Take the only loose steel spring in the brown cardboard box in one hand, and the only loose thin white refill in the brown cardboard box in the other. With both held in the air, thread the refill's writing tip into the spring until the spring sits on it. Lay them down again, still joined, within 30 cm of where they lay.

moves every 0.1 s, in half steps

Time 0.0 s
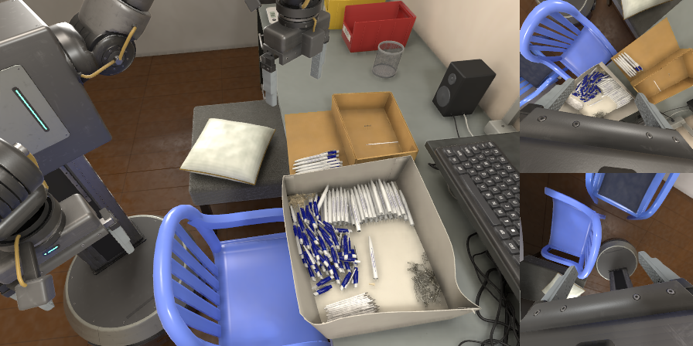C551 R433609292500600500426500433110e372508288 L512591374500600500574500567110e477513427

hold
R500504500 L500506500
R500518500e500518500 L500518500e500518500
R500536500e500536500 L500536500e500536500
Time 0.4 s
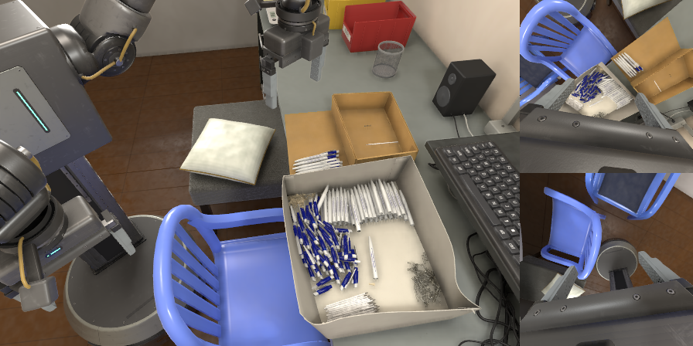C551 R433611292500600500426500433110e372509288 L511594374500600500574500567110e477514427

R500552500e501550498 L500550500e502548501
R500554500e504548498 L500554500e503550502
R500548500e501546498 L500548500e502546501
R498540499e497542501 L498540499e498542499
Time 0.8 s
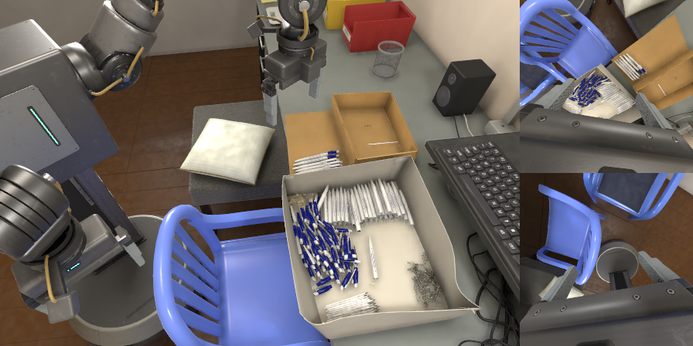C551 R433622292500600500426500433110e373519288 L512604374500600500575500567110e477524427

R498528499e493536503 L498526499e494536498
hold
L500502500
hold
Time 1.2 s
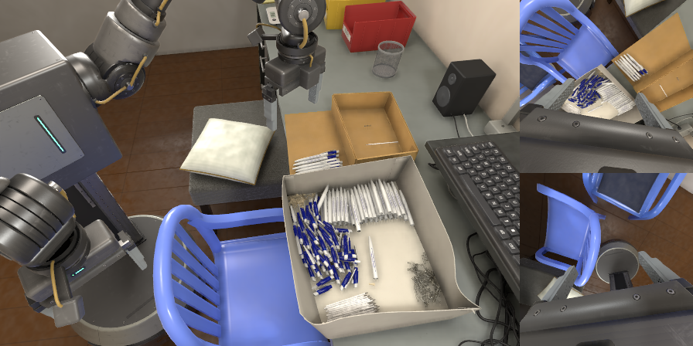C551 R433624292500600500426500433110e372524288 L512607374500600500574500567110e477528427

L499502502
hold
L500500500500500500460
L503502502500502500460
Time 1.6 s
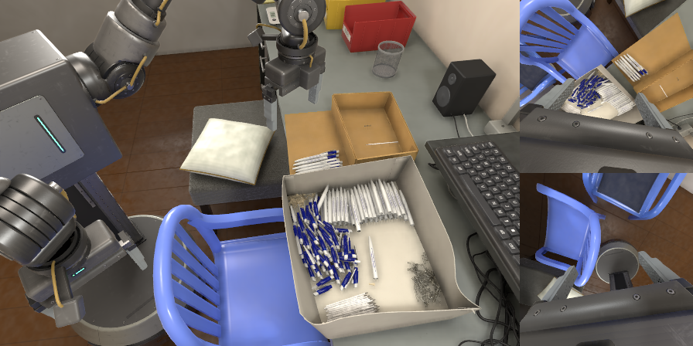C551 R433624292500600500426500433110e372524288 L512607374500600500575500567110e477528427

L508504506500506500460
L518510513501514498500
L527516517503524499460
L537522523503532499460
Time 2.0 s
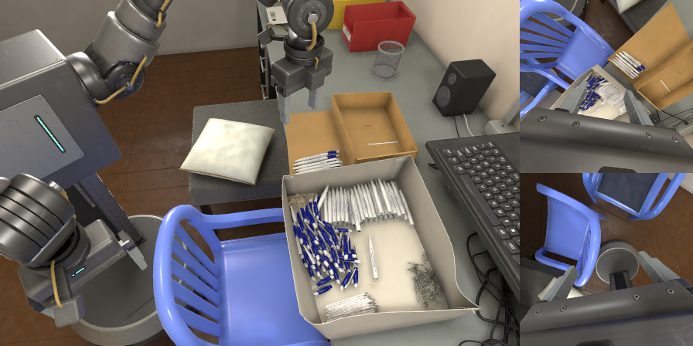C551 R433624292500600500426500433110e372524288 L516609377500600501582499557059e478529427

L545526526504536498472
L550528530504540498500
L552528531504542498500
L552526531504540498500
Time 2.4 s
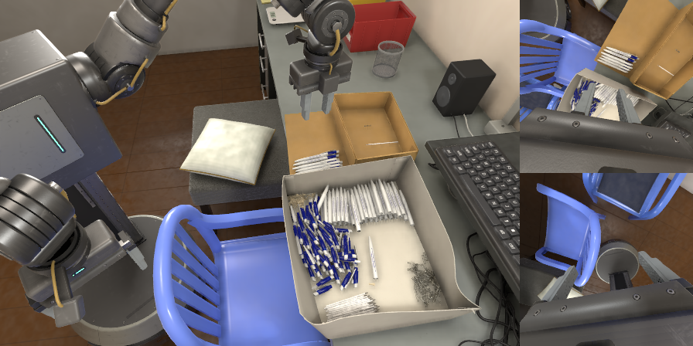C551 R433624292500600500426500433110e372524288 L526615383501600503595498532038e480531425

L550526530504540498500
L550526533504542498500
L549528531504542498500
L550528530504540498500
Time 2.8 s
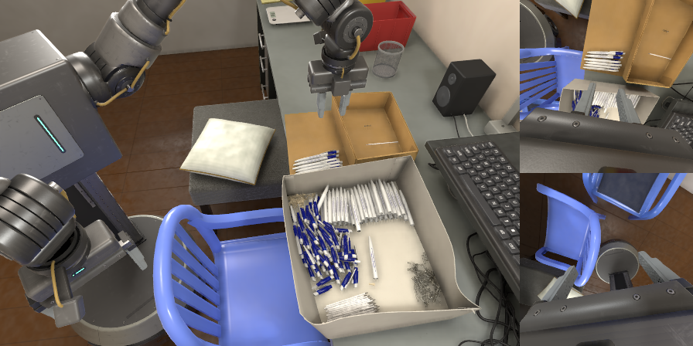C551 R433624292500600500426500433110e372524288 L536620389503600505600496504038e483534423

L550528530504540498500
L552526531502540497500
L552526531503542495500
L552526531505542496500
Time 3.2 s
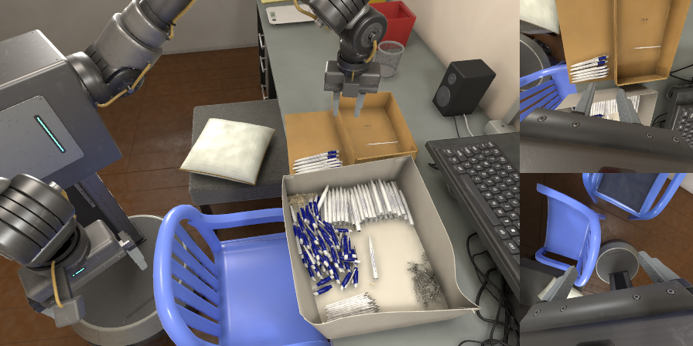C551 R433624292500600500426500433110e372524288 L547626396507600506597495475038e487537421

L550528530504540498500
R500500500 L550528530504540498500
L550528530504540498500
L550528530504542498500
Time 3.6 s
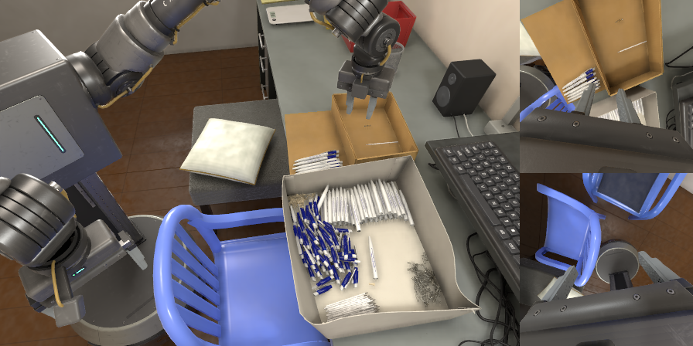C551 R433624292500600500426500433110e372524288 L556631401509599506588495452038e491542418

L548528529504542498500
L548532529504540498500
L547536527502540497500
L543540525502540497500
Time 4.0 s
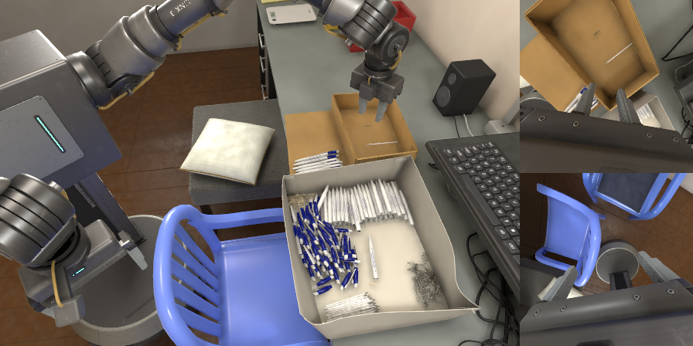C551 R433624292500600500426500433110e372524288 L567639407512599505568496426038e495548416

L541544521504540498500
L536548518504540498500
L531552514504540498500
L526556511502542497500
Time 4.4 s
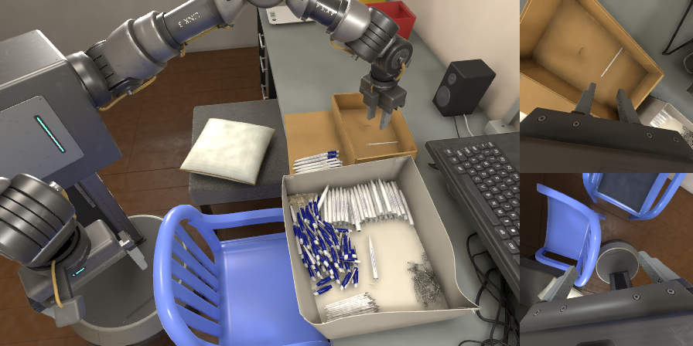C551 R433624292500600500426500433110e372524288 L574649411514599504544498410038e499556414

L523558509502540497500
L515558506502538497500
L510554502504534498500
L507546500504530498500
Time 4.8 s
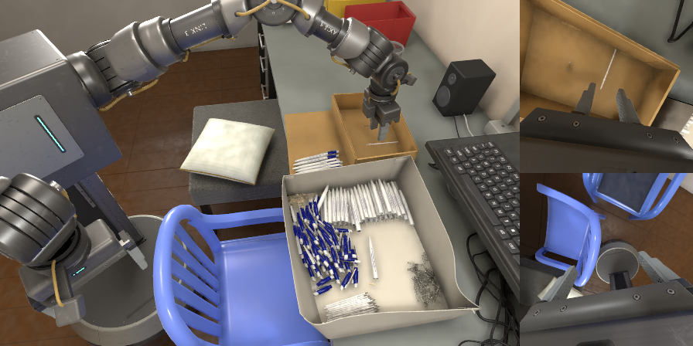C551 R433624292500600500426500433110e372524288 L577660412516599503520500402038e503564414

L506536499502524497500
L503524499501518498500
L500516500500512500500
L500508500
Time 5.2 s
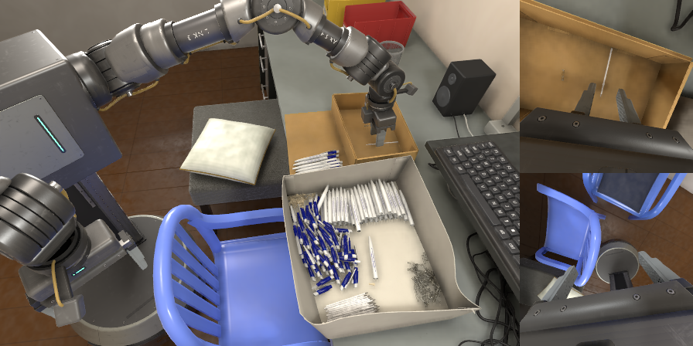C551 R433624292500600500426500433110e372524288 L577665412517599502508500400038e504568413

hold
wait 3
L500500500500500500493
L499502502
L498506503
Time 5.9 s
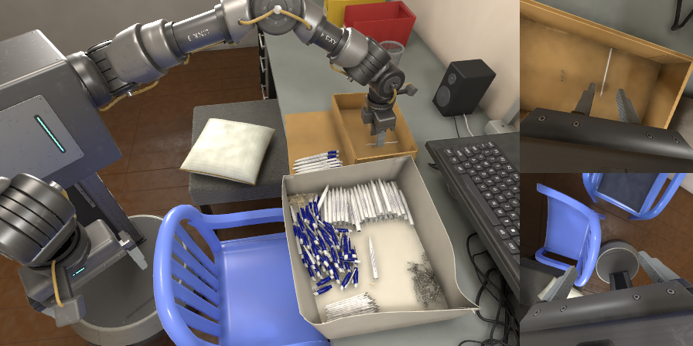C551 R433624292500600500426500433110e372524288 L578665412517599501508500400038e504569414

L495508504
L495508504500500500493
L496508502
L496510502500500500493
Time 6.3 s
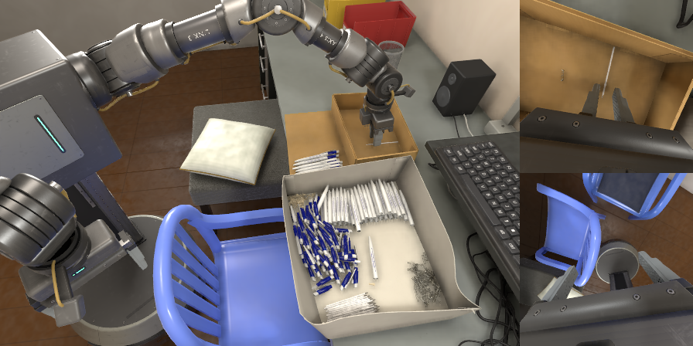C551 R433624292500600500426500433110e372524288 L577667413517599501508500400024e504569414

L496510502
L496510502500500500497
L498508503
L498508503
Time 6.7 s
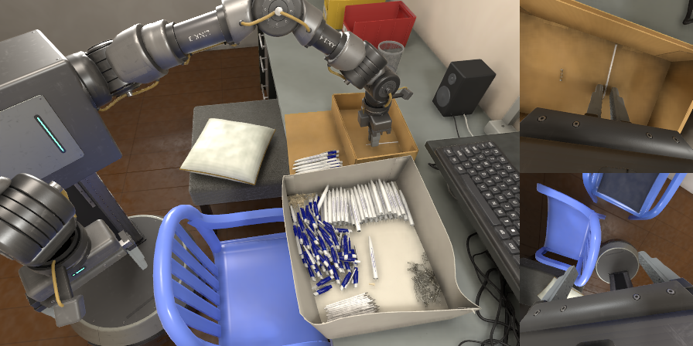C551 R433624292500600500426500433110e372524288 L576669413517599501508500400014e504570415

L499508502
L498508499
L500506500
L500504500
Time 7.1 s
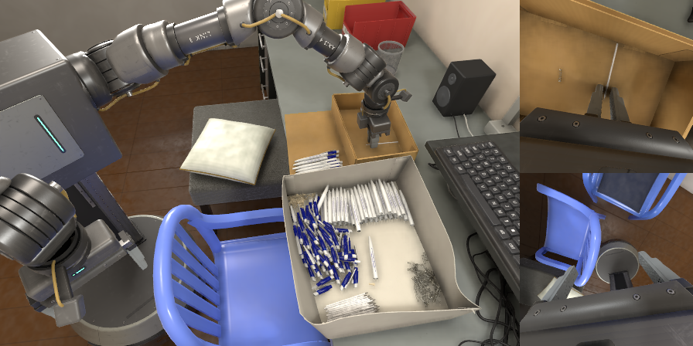C551 R433624292500600500426500433110e372524288 L576671413517599501508500400014e505571415

L500504500
L500506500
L500500500
hold
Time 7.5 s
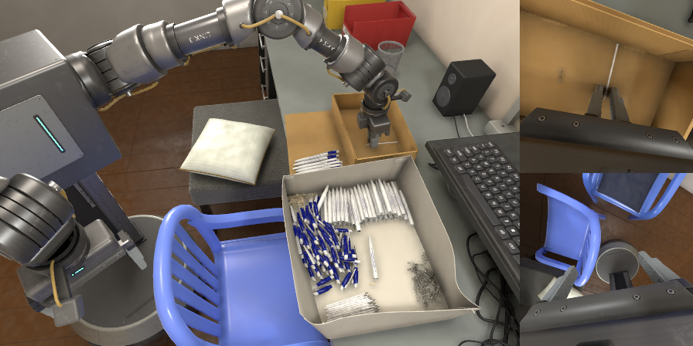C551 R433624292500600500426500433110e372524288 L576671413517598501508500400014e505571415

hold
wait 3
L500500500500500500494
hold
hold
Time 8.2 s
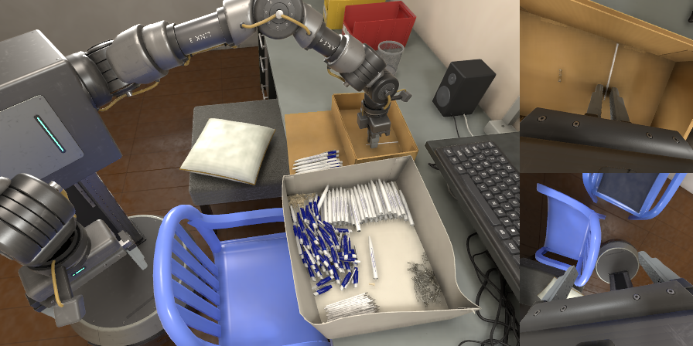C551 R433624292500600500426500433110e372524288 L576671413517599501508500400012e505571415

hold
L498500499500500500497
hold
hold
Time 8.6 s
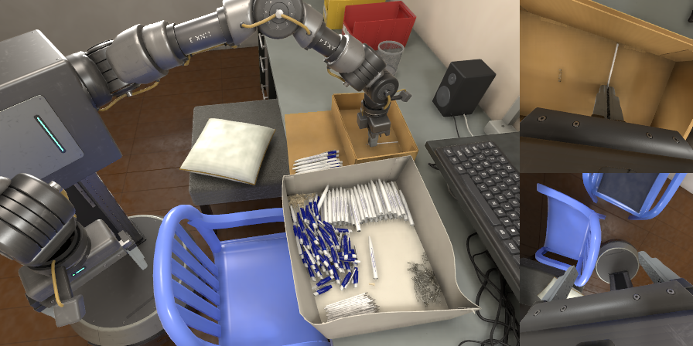C551 R433624292500600500426500433110e372524288 L576671413517599501508500400002e505571415

L500494500
L500486500500500500497
L500474500
L497466501
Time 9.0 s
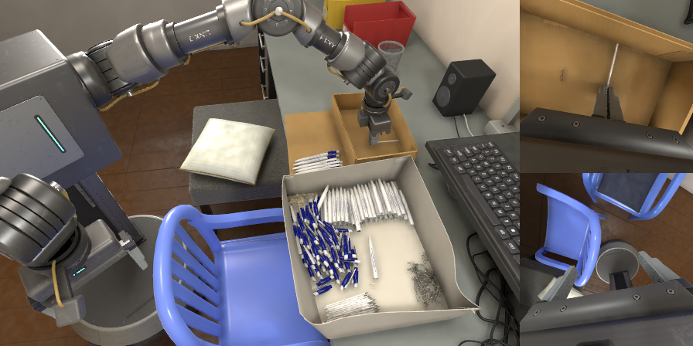C551 R433624292500600500426500433110e372524288 L576669413517599501508500400002e504569415

L500466500
L500476500
L500488500
hold
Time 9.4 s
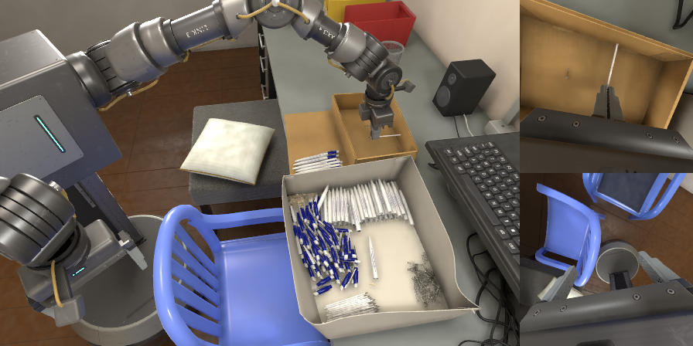C551 R433624292500600500426500433110e372524288 L576664413517598501508500400002e503566415

hold
hold
R505500503502500497460 L498488499
R515500510506500495460 L496476499
R528500519511500488460 L491454499
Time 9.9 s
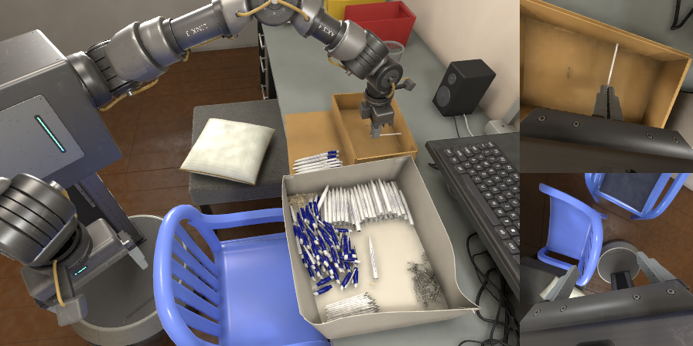C551 R435624293502600502426502433096e372524287 L576662413517598501508500400002e502564415

R539500527516500484460 L486434495500502500500
R551500538520498478460 L474414485497508501500
R561500545525498474460 L461408473495516504500
R566498546528500471467 L443418456492522504500
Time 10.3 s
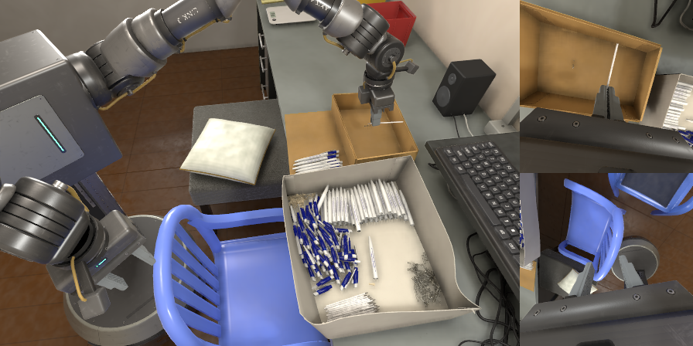C551 R443625299513598513427518434046e373529280 L572648411517598499504499400002e497552418

R567498547528500471500 L432434441489526505500
R567496547528498471500 L423452432489528505500
R568496549528498471500 L416464427488530506500
R569496548528500471500 L414470424488530506500
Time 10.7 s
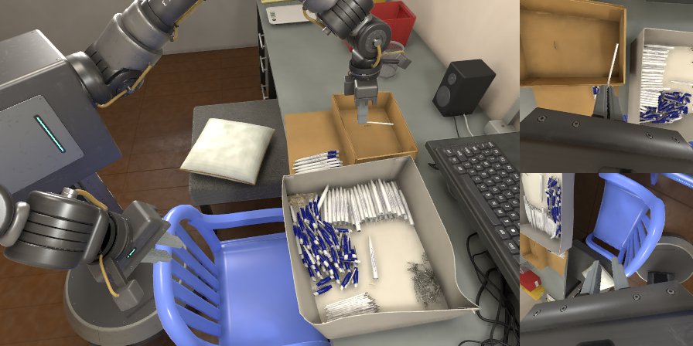C551 R458624309534588533435547440020e376537271 L556635398513599489484491402002e488539421

R566496548528500471500 L414472424487530505500e468472532
R567496547526500469500 L415472422487530505500e476486542
R567494547526498469500 L414472424487530505500e480490540
R568494549528498471500 L413470422488532506500e484496533
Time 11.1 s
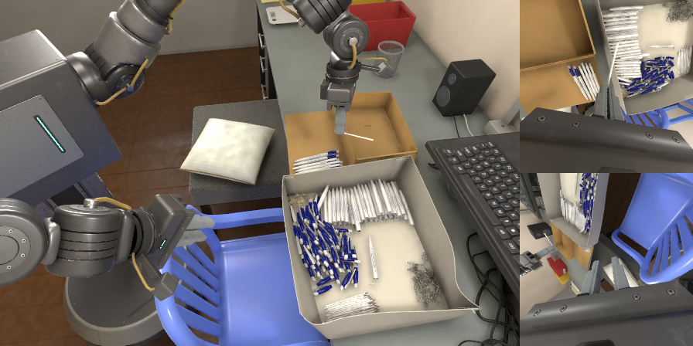C551 R472623319550572548447569451020e381548265 L539629382507597478464482408002e482534428

R565494547528498471500 L413470422488530506500e487496523
R564494544528500471500 L413472422488530506500
R566492546528500471500 L413472422488530504500
R566492546528500471500 L413476422488530504500e497498505
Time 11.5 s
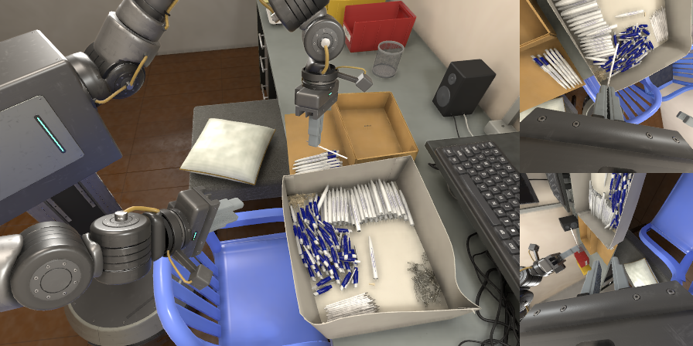C551 R485622328562551560463586466020e387563262 L521624367498595470447474419002e479532431

R563492546526498469500 L417478423488530506500e507508505
R563492546526498469500 L425484429489524505500
R561494545528500471500 L434488437492518504500
R554494538525500474500 L444490447495512504500
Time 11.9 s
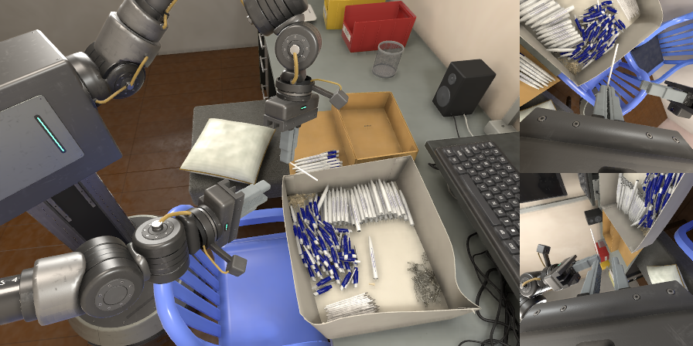C551 R498620337569525568481597482020e395582265 L506620353490593465435467432002e479532430

R543492530520500478500 L456492458e507502486
R531494522514500483500 L472496471e511508495
R520498516510500490500 L484498484e510510500
R510498507 L493498493e506506502
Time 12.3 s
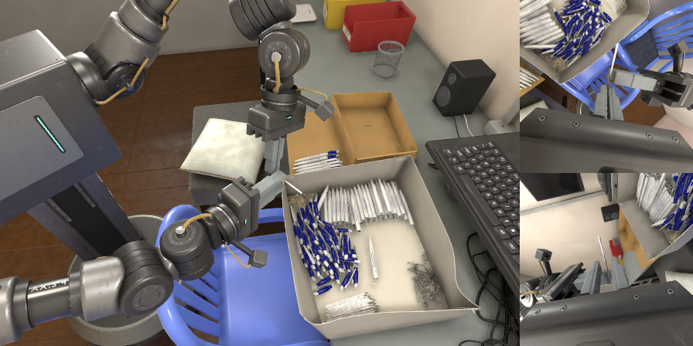C551 R505619342571510570493600493020e399594270 L500619346488593464433466434002e481533428

hold
hold
hold
hold
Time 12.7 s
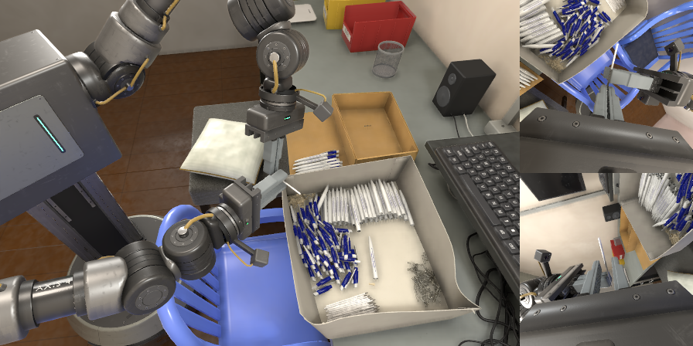C551 R505619342571509570494600494020e400594271 L499619346488593464433466434002e481533428

R499498502500500500494
R499496502
R500496500500500500493
hold
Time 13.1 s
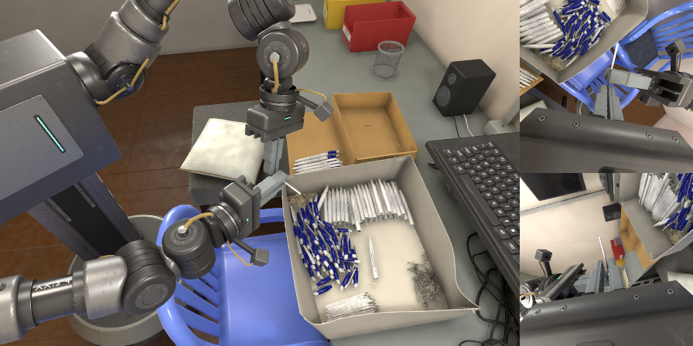C551 R505619342571509570494600494010e400594271 L499619346488593464434466434002e481533428

R500500500500500500497
hold
R499498502500500500497
L498500499500500500512
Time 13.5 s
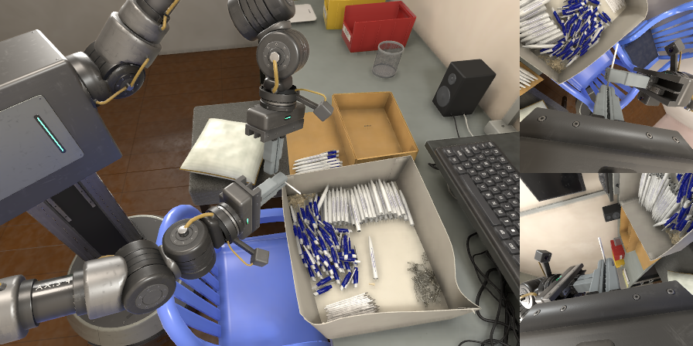C551 R506619342571509570493600494002e400594271 L499619346488593464433466434002e481533428

hold
hold
hold
L502498501500500500514
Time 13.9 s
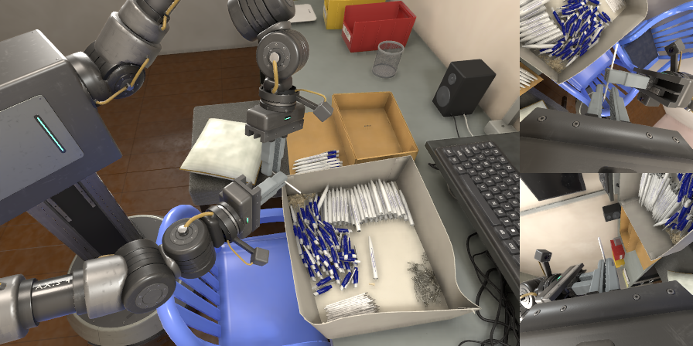C551 R505619342571509570494600494002e400594271 L499619346488593464433466434020e481533428

L501490506
L505482513
L523482533501498498500
L545488555502494497500
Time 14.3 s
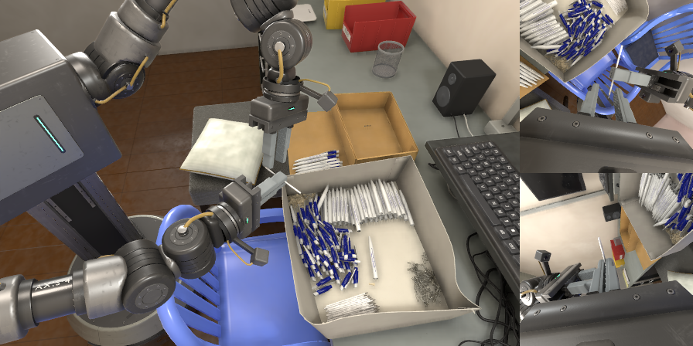C551 R505618342571509570494600494002e400594271 L502616350489593464434466433028e480533431

L562504575506486499500
L572518586507480497500
L578528591511476495500
L577530590511474495500
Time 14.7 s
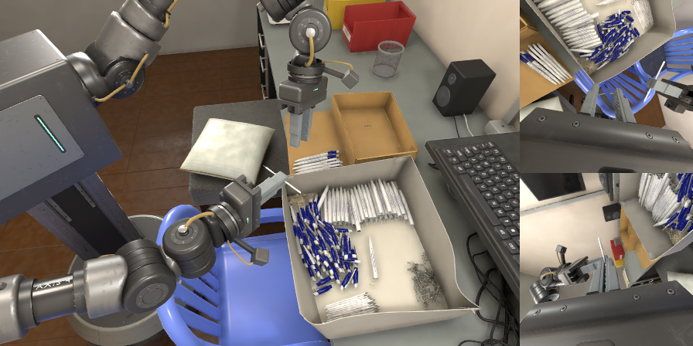C551 R506619342571509570494600494002e400594271 L515619365495594467442470425028e479535438

L579530589511474495500
L581530590511474495500
R500500500 L580532592512474494500
L578532591512474494500
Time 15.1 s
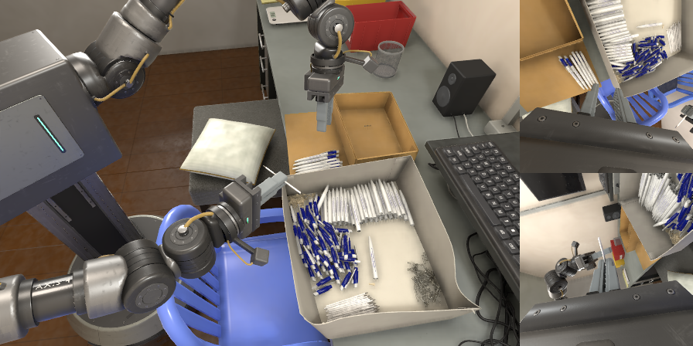C551 R506619342571509570494600494002e400594271 L533626386504597474457478412028e480539442

L578530591511474495500
L578530591511474495500
L578530591510476492500
L578530591510476492500
